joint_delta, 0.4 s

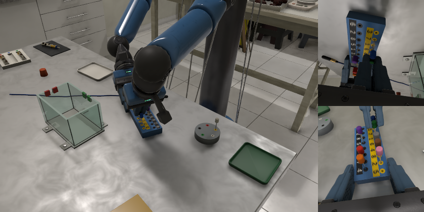R joints -34 27 38 69 -37 90, 518 228 842, 21 82 -53, 97 -24 0, 60. L joints 21 32 51 25 -101 -124, 555 298 884, -12 -49 -86, 97 -24 0, 9. Torso joints 771. Camera 855 800 1321, -48 -65 -59, -81 59 0

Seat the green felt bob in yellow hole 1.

R501498504501498499490 L499498501499502500515
